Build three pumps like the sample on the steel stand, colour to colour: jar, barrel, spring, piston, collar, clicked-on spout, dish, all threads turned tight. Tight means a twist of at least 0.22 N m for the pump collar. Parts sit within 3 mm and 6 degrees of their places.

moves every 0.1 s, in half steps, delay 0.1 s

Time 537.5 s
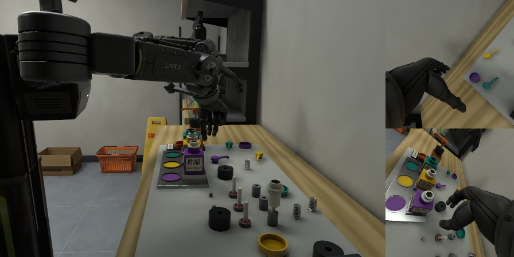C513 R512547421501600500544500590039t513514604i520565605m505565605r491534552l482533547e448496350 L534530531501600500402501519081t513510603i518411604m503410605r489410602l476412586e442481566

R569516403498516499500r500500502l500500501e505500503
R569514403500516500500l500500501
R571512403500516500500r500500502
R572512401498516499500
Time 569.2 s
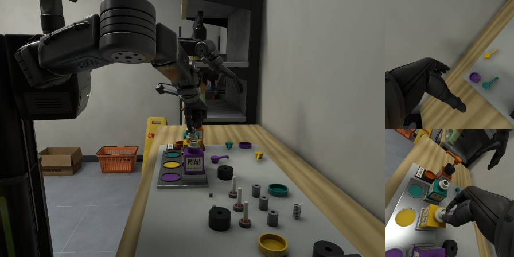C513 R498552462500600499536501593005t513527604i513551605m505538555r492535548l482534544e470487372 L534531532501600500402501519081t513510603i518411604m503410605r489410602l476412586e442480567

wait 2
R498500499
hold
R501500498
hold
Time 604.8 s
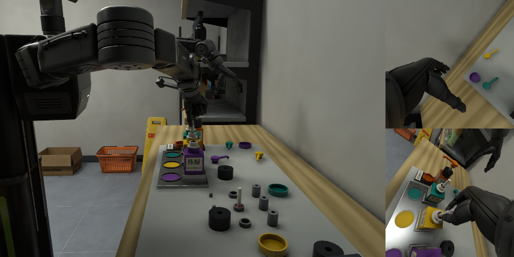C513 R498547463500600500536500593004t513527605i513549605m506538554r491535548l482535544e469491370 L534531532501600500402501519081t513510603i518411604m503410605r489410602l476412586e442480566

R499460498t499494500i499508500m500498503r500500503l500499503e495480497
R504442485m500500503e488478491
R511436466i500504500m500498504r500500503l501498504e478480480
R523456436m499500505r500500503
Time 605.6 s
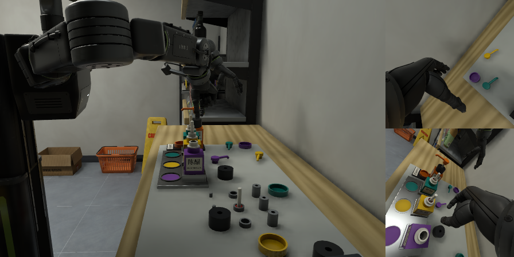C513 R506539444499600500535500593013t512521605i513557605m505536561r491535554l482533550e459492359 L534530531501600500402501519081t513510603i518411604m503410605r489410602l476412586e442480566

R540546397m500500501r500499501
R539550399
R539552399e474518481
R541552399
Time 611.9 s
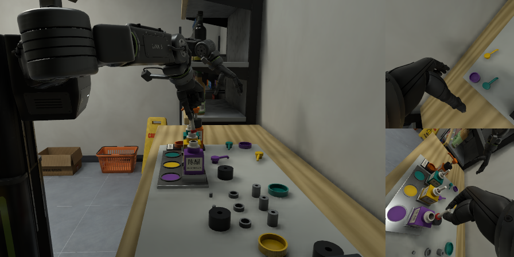C513 R497536438520598495527500596000t512531604i513549605m506538554r492536548l481535544e450494352 L534531532501600500402501519081t513510603i518411604m503410605r489410602l476412586e442480566

hold
hold
R498500499
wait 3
R496514501502500499500
R495526503503500495500
R495532503
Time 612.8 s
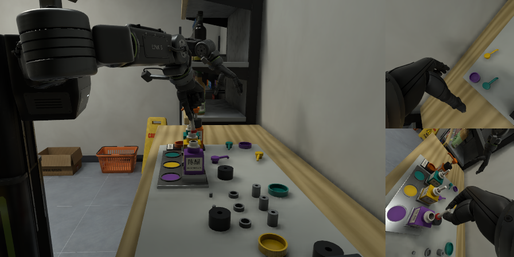C513 R497538438520598495527499596000t512531604i513549605m506538554r492536548l481535544e449495351 L534531532501600500402501519081t513510603i518411604m503410605r489410602l476412586e442480566

R497528503
R498522501
R498514501t502507498l501500500
R496508501
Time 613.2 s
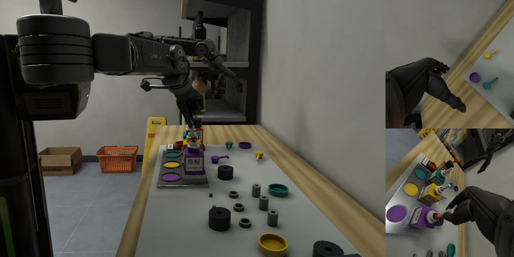C513 R497542438522597496527498596000t512531604i513549605m506538554r492536548l481535544e449496351 L534530532501600500402501519081t513510603i518411604m503410605r489410602l476412586e442480566

R494504500502500501500
R496502501503500505500
R500500500503500511500
R506500500506500518500
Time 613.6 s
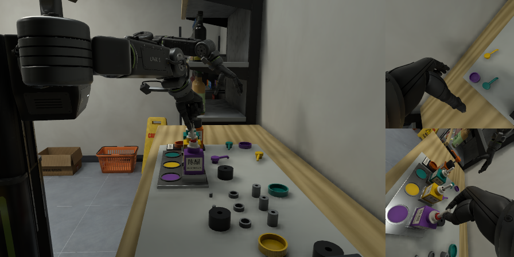C513 R497544438521598497527497596000t513531604i513549605m506538554r492536548l482535544e449497351 L534530532501600500402501519081t513510603i518411604m503410605r489410602l476412586e442480566

R511504499506500522500
R511510497508500525500
R509514496506500522500
R505514497504500516500
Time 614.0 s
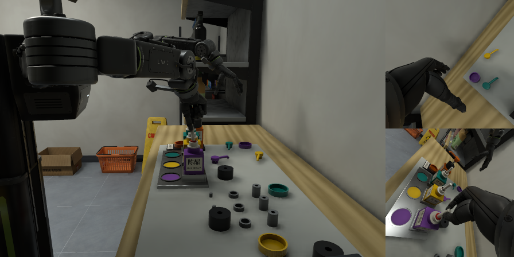C513 R498545438507600501527497596000t513531604i513549605m506538554r492536548l482535544e451497352 L535531532501600500402501519081t513510603i518411604m503410605r489410602l476412586e442480566

R502512499
R498508499
R498504501
hold
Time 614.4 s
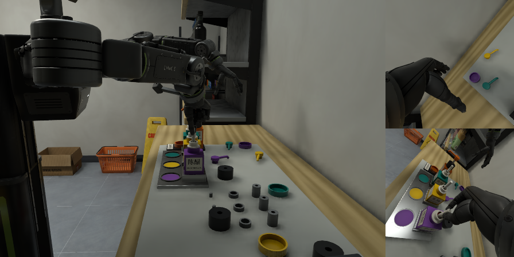C513 R499547437502600502527497596000t513531604i513549605m506538554r492536548l482535544e452497353 L534530532501600500402501519081t513510603i518411604m503410605r489410602l476412586e442480566

hold
hold
Rt501503499i501496499
Rt500499500i500499500
Ri500501500
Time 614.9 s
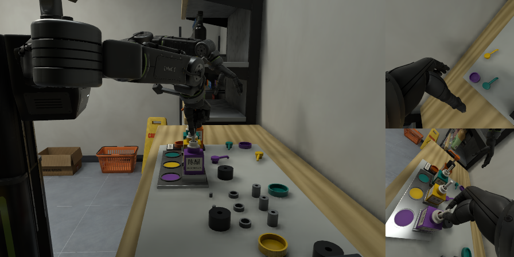C513 R499547438502600502527497596000t513531604i513549606m506538554r492536548l482535544e452497353 L534530532501600500402501519081t513510603i518411604m503410605r489410602l476412586e442480566

Rt500499500i500502500
Rt500498500i499503500
R498496501t500497500i499503500
R498484501t500493500i499506500m500500502r500499502l500499501
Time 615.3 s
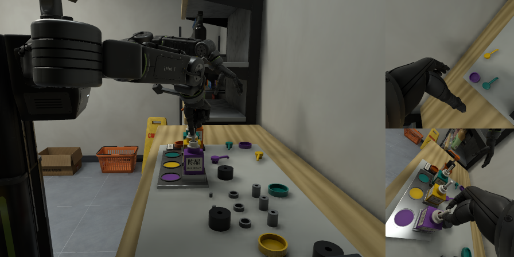C513 R499547438502600502527497596003t513529604i513551606m506538554r492536548l482535544e452497353 L534531532501600500402501519081t513510603i518411604m503410605r489410602l476412586e442480566

R498468501m500501503r500498503l501498503
R496462499m500499505r500497503
R496466499m500500503r500499505l500499504
R496478501t500499500
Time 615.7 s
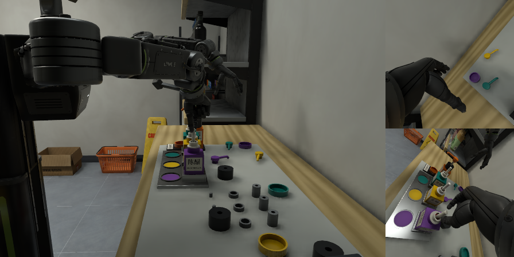C513 R499543437502600502527497596012t513523604i512557606m506538558r492533551l483533546e451496352 L534531532501600500402501519081t513510603i518411604m503410605r489410602l476412586e442480566

Rm499500502
R498496501l500500502
Rr500500501
Rm500500502
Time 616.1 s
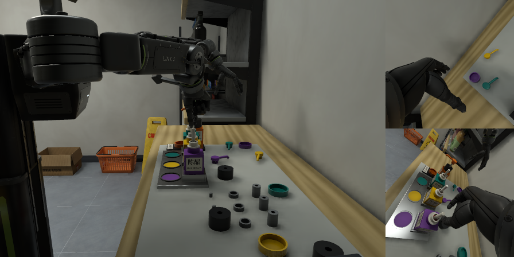C513 R499541437502600502527497596013t513522604i512557606m505537561r492533555l482533550e451496352 L534531532501600500402501519081t513510603i518411604m503410605r489410602l476412586e442480566

hold
Rt500499501i500501500
Rt500492502i501509501m500500510
Rt500481501i502520501m499507527
Rt500473499i505527499m499531540
Rt500475497i505522498m500549533
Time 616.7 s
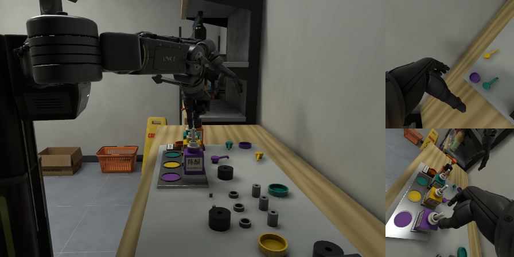C513 R499541437502600502527497596041t513506606i514576607m504543588r492533555l482533550e451496352 L534530532501600500402501519081t513510603i518411604m503410605r489410602l476412586e442480566

Ri506514497m501542517
Rm501526503
Rm501512500
hold
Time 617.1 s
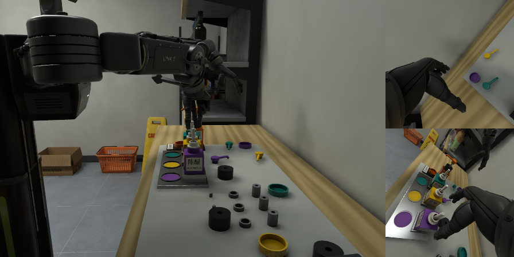C513 R499541437502600502527497596081t513490603i520587605m505587605r492533555l482533550e451496352 L534530532501600500402501519081t513510603i518411604m503410605r489410602l476412586e442480566

Rt500505501i500499500m500498500
R500484494500502500500t500510501i500494500m500490500
R502470484500504500500t500510501i500490500m500488500
R509474457499506502500t500508501m500490500
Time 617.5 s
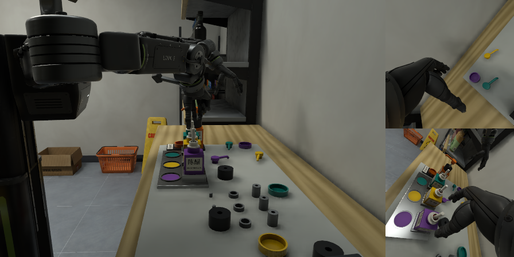C513 R499539436502600502528497596070t513498604i520580606m505581605r492533555l482533550e451496352 L535531532501600500402501519081t513510603i518411604m503410605r489410602l476412586e442480566

R515492427499506502500t500505500i500498499m500495500
R522522402499508502500i500501500m500499500
R522544392500508500500t500508500i500498500m500498500r500501499l500500499
R523560390498508499500t500501500i500498500m500499500r500501500l501500500
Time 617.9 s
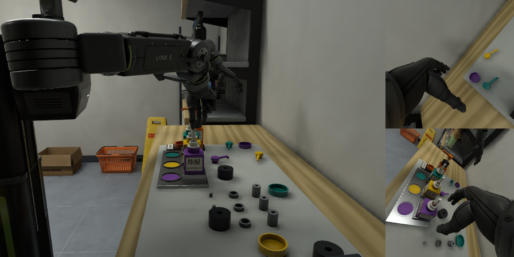C513 R503541422501600502532497595060t513504604i520577605m505576605r492534555l482533550e443499347 L534530532501600500402501519081t513510603i518411604m503410605r489410602l476412586e442480566

R524566393498508499500
R524570395498508501500r500500501l500500501
R524572395498508501500
R522574394498508501500
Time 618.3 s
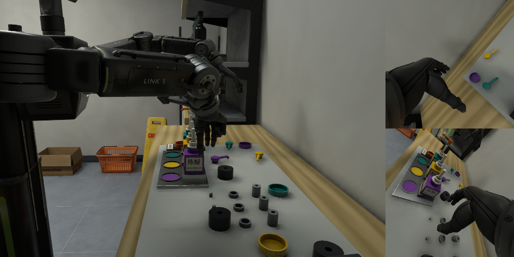C513 R507551406501600502536498593058t513504604i520575605m505575605r492534555l482533550e438501345 L534530531501600500402501519081t513510603i518411604m503410605r489410602l476412586e442480566

R521572396498508499500
R521566404496508499500
R518558416496508499500
R513544435
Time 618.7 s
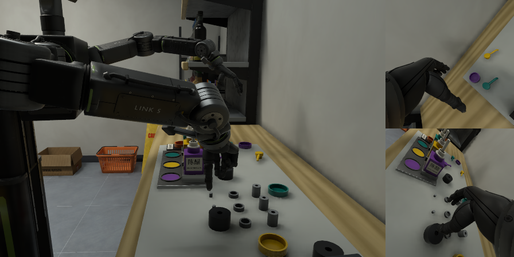C513 R512565386500600501541499591059t513504604i520575605m505575605r492534556l482533550e435503344 L534530531501600500402501519081t513510603i518411604m503410605r489410602l476412586e442480566

R510532455498506499500
R505518474
hold
hold
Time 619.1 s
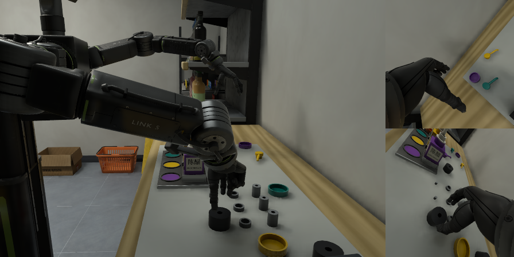C513 R514570380500600500543499590059t513504604i520575605m505575605r492534556l482533550e436504344 L534530531501600500402501519081t513510603i518411604m503410605r489410602l476412586e442480566

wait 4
R497496503
hold
hold
hold
R498512501
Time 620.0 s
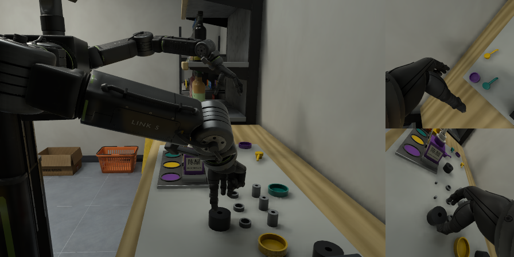C513 R514569380500600500543500590059t513504604i520575605m505575605r492534556l482533550e436504344 L534530531501600500402501519081t513510603i518411604m503410605r489410602l476412586e442480566

R495526503499500502500
R495542503
R495548503
R495540503
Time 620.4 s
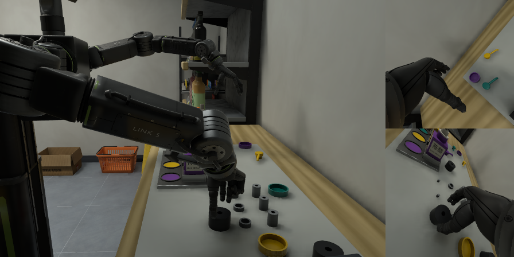C513 R513574380499600500543500590059t513504604i520575605m505575605r492534556l482533550e437504345 L534530531501600500402501519081t513510603i518411604m503410605r489410602l476412586e442480566

R496526501
hold
hold
hold
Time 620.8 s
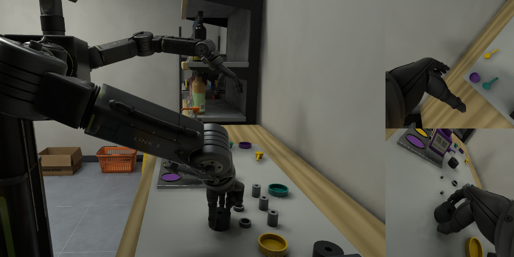C513 R513579380499600500543500590059t513504604i520575605m505575605r492534556l482533550e439505345 L534530531501600500402501519081t513510603i518411604m503410605r489410602l476412586e442480566

hold
Rt500506500i500495500m500495500
R499498502500502500500
Ri500495500m500495500
Rt500505500i500495500m500495500
Rt500505500i500495500m500495500
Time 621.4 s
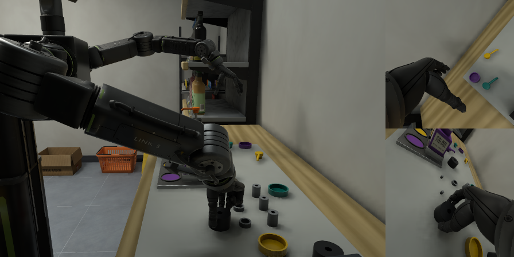C513 R513579380499600500544500590048t513509604i520570605m505570605r492534556l482533550e439505346 L534530531501600500402501519081t513510603i518411604m503410605r489410602l476412586e442480566

Ri500495500m500495500
Rt500500501i500499500m500499500
Rt500505500i500498500m500498499r500500499l500500499
Rt501511499i500497500m500496499r500500497l501500498
Ri500496500
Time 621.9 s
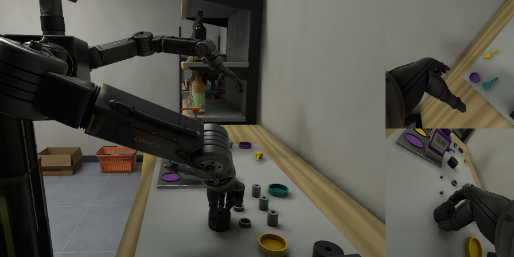C513 R513579380499600500544500590043t513511605i520567605m505567605r492534555l482533550e439505346 L534530531501600500402501519081t513510603i518411604m503410605r489410602l476412586e442480566

Rt501512498i499494499m500494499l501500498
R497494503r500500498l500500498
R497480503r500500498
R497460505500498500500r500500498l500500498
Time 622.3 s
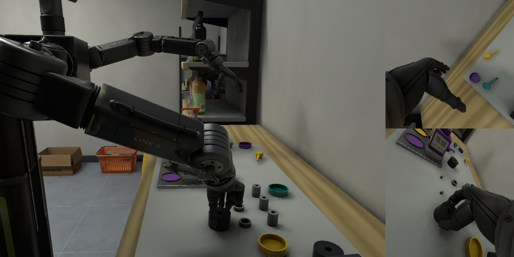C513 R513578380499600500544500590042t513512604i520567605m505567605r492534552l482533547e438505345 L535531531501600500402500519081t513510603i518411604m503410605r489410602l476412586e442480566

R492442521500488500500
R489430541500476500500t500511499r500500498l501501498
R487424565500464500500
R485424579500458500500
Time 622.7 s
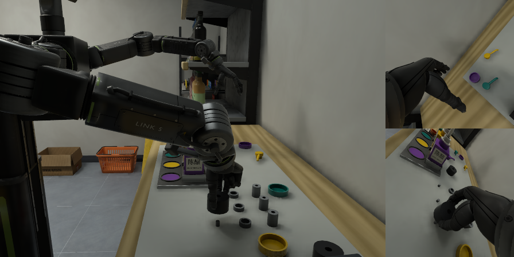C513 R512568386499600500533500594042t513512605i520566605m505567605r492534550l483534545e438504345 L534530531501600500402501519081t513510603i518411604m503410605r489410602l476412586e442480566

R483424587500454500500r499501498l500500498
R483424589500452500500
R482424590500452500500
R482424590500452500500e553480526 Le502504499
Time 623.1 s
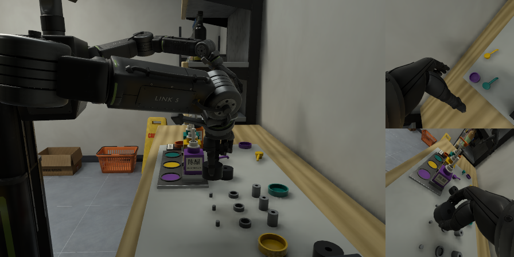C513 R509555401500600499506501600042t513512605i520566605m505567605r491535548l482534543e444502348 L534531531501600500402500519081t513510603i518411604m503410605r489410602l476412586e442480566

R482426590500452500500r500501499l500501500
R482428590500452500500
R481432594502452501500
R480434598502452501500
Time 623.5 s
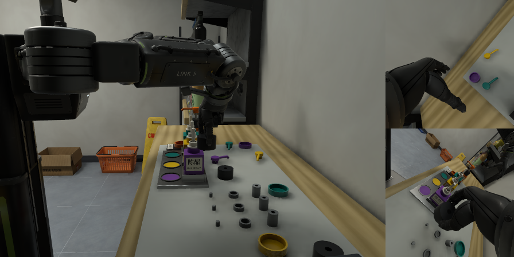C513 R506543416500600499477501597042t513512605i520566605m505567605r492535547l482535543e453499353 L534530531501600500402500519081t513510603i518411604m503410605r489410602l476412586e443481566

R480440600500452500500e570470558
R479448604499452502500e571452568
R480456608500452500500e567438576
R479466610500452500500e563440583
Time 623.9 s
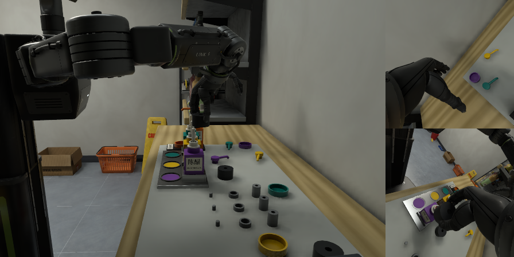C513 R503533434500600499450500587042t513512605i520566605m505567605r492536547l482535543e465491364 L534531531501600500402500519081t513510603i518411604m503410605r489410602l476412586e442481567

R479478610500454500500e563454591
R477492610500452500500e559462598
R480506600502452501500e554474599
R482516584502454501500e543474594
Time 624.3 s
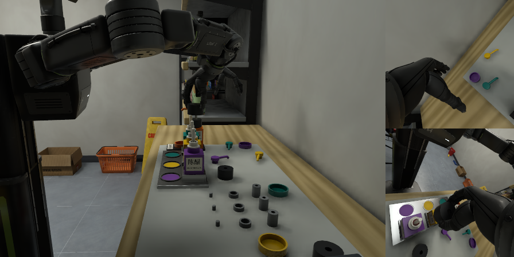C513 R500531453500600499428501569042t513512605i520566605m505567605r492536547l482535543e474484380 L534531532501600500402501519081t513510603i518411604m503410605r489410602l476412586e442481567

R486520562500460500500e532474583
R491516543500468500500e519472567
R494510523501480498500e511480544
hold
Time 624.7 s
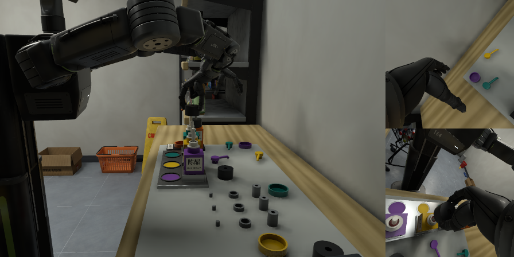C513 R498534462500600499415500553042t513512605i520566605m505567605r492536547l482535543e478479392 L534531532501600500402501519081t513510603i518411604m503410605r489410602l476412586e442481567

hold
hold
hold
hold
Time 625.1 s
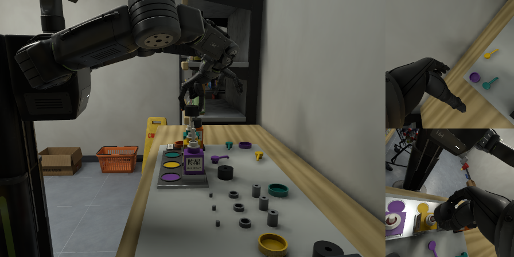C513 R498535462500600499414501552042t513512605i520566605m505567605r492536547l482535543e478479393 L534531532501600500402501519081t513510603i518411604m503410605r489410602l476412586e442481567

hold
hold
hold
R497500497
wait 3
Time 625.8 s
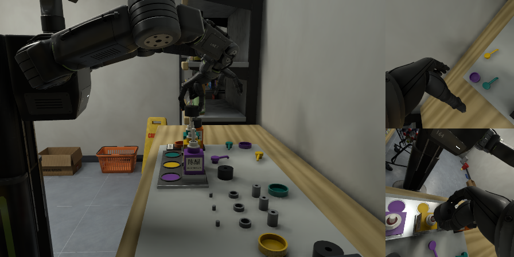C513 R498535462500600499414501552042t513512605i520566605m505567605r492536547l482535543e478479392 L534531532501600500402501519081t513510603i518411604m503410605r489410602l476412586e442481567

R498510501502498501500
R497522503
R497538503
R498548501
R498546499e509522506
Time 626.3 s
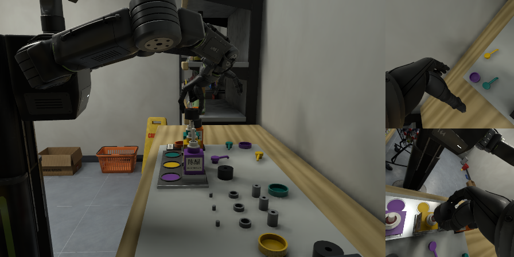C513 R498539462500600500414500551042t513512605i520566605m505567605r492536547l482535543e479482393 L534531532501600500402501519081t513510603i518411604m503410605r489410602l476412586e442481567

R498538499e507516506
R498526499e505510505
R496520499e505510505
R498512499e503508505
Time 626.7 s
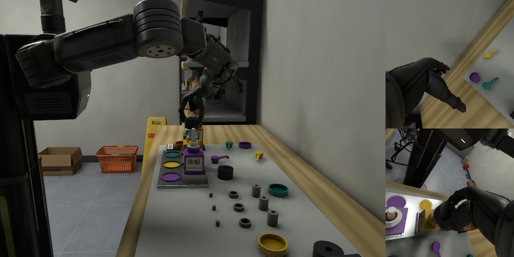C513 R498545462500600500414500551042t513512605i520566605m505567605r492536547l482535543e480484393 L534530532501600500402501519081t513510603i518411604m503410605r489410602l476412586e442480567

Re503506505
hold
hold
hold
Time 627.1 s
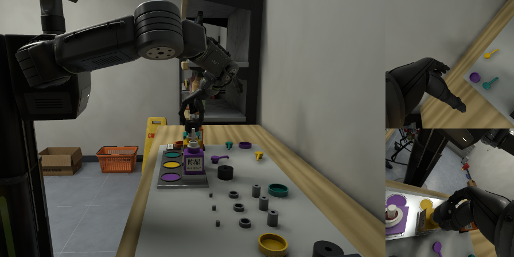C513 R498547462500600500414500551042t513512605i520566605m505567605r492536547l482535543e480485393 L534530532501600500402501519081t513510603i518411604m503410605r489410602l476412586e442480567

R498510501t499513498i500494500m500494499r500501499l500501499
R498522501t499514498i500493500m500493499
R498530501
R498532499t501514497
R498524499
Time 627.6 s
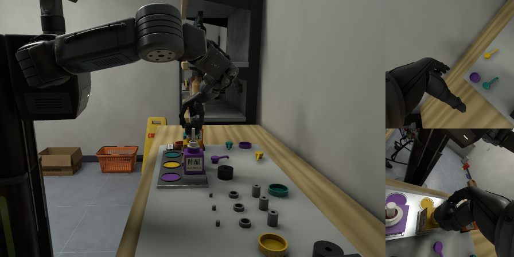C513 R498551463500600500414500551041t511512605i520566606m505567606r492536547l482536542e481487394 L534531532501600500402501519081t513510603i518411604m503410605r489410602l476412586e442481567

R498516499502504501500
R498508499500528500500e495498486
R496504499500556500500e486498461
R498500499500590500500
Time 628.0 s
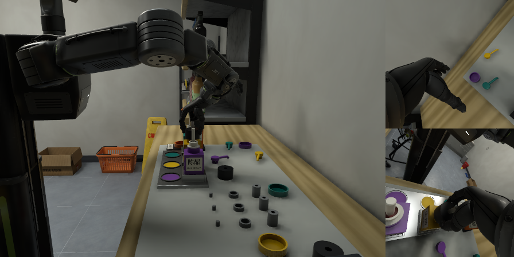C513 R498554463500600500416499555041t512513604i521566606m505567606r492536547l482536542e481488393 L534531532501600500402501519081t513510603i518411604m503410605r489410602l476412586e442480567

R498500499501614498500t502514498m500492498e463500420
R500500500501628498500
R500500500501630498500e461466444
R500500500502612501500
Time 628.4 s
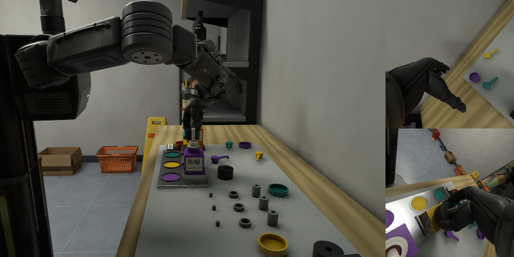C513 R498554463501600499472501596041t512513604i521566606m506567605r492536547l482536542e474485379 L534530532501600500402501519081t513510603i518411604m503410605r489410602l476412586e442481567

R498500501502592501500
R498500501502576501500
R496500499500570500500e486414544
R494500498499572502500e495470517
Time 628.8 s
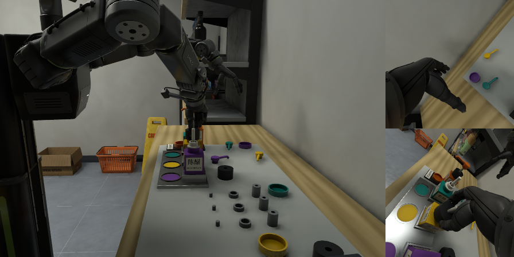C513 R498554463500600500527500596041t513513604i521566606m506567605r492536547l482536542e470471382 L534531532501600500402500519081t513510603i518411604m503410605r489410602l476412586e443481566

R496500501500578500500e506528487
R500500500501588498500
R504500499501604496500t504514498i498493499
R504498499501620498500e535526547
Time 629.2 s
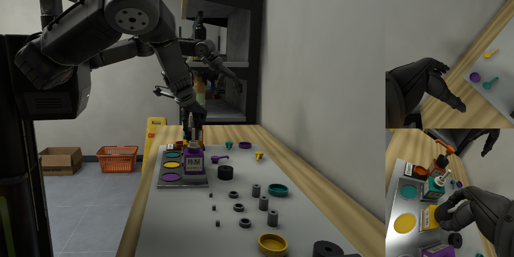C513 R498554463499600499562502579041t512513604i521566606m505567605r492536547l482536542e471474380 L534531532501600500402501519081t513510603i518411604m503410605r489410602l476412586e442481567

R502498501501630498500
R500500500498636499500e540480614
R498500499498636499500e525444647
R498500499496636499500t500514498m500494499e504416673
